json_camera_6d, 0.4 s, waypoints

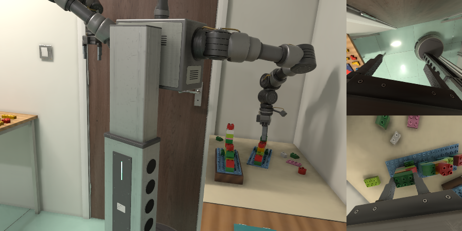R 474 111 1358, -2 99 16, -41 14 -90, 46. L -467 -334 1506, -6 97 24, 84 18 -52, 110. Base. Camera 496, 6 -97 -24
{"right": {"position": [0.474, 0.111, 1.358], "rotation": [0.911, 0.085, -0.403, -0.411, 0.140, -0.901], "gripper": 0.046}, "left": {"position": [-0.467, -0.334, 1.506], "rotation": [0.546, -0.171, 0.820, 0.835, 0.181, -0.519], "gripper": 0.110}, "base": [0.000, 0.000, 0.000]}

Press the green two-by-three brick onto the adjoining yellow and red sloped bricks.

{"right": {"position": [0.474, 0.125, 1.359], "rotation": [0.909, 0.150, -0.390, -0.414, 0.200, -0.888], "gripper": 0.036}, "left": {"position": [-0.467, -0.334, 1.505], "rotation": [0.546, -0.172, 0.820, 0.835, 0.182, -0.519], "gripper": 0.110}, "base": [0.000, 0.000, 0.000]}
